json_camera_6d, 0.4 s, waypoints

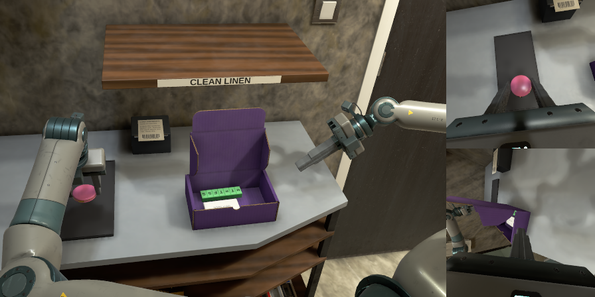R 213 45 1180, -82 55 16, 52 59 62, 0. L -347 104 1078, -13 50 86, 98 -6 19, 56. Base. Camera 827, 6 -81 -59
{"right": {"position": [0.213, 0.045, 1.180], "rotation": [-0.246, -0.587, 0.771, 0.518, 0.593, 0.617], "gripper": 0.000}, "left": {"position": [-0.347, 0.104, 1.078], "rotation": [-0.150, -0.863, 0.482, 0.980, -0.064, 0.190], "gripper": 0.056}, "base": [0.000, 0.000, 0.000]}

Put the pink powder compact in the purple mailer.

{"right": {"position": [0.213, 0.045, 1.180], "rotation": [-0.246, -0.587, 0.771, 0.517, 0.593, 0.617], "gripper": 0.000}, "left": {"position": [-0.195, 0.109, 1.056], "rotation": [0.251, -0.837, 0.486, 0.967, 0.192, -0.168], "gripper": 0.053}, "base": [0.000, 0.000, 0.000]}
